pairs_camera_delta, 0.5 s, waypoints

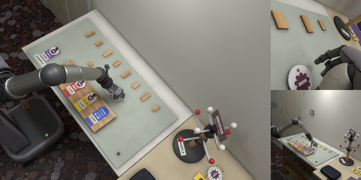R -102 25 1378, -9 42 90, 91 41 -10, 43, tips 12 1 104, 13 77 105, 5 36 62, -8 34 56. Base. Camera 1314, 11 -41 -90

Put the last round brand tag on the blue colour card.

position x=-3 y=+10 z=+23 rotation rx=+0.0 ry=+0.0 rz=-0.1 grip=-1 thumb thumb_x=+0 thumb_y=+0 thumb_z=+0 index index_x=+0 index_y=+0 index_z=+0 middle middle_x=+0 middle_y=+0 middle_z=+0 ring ring_x=+0 ring_y=+0 ring_z=+0
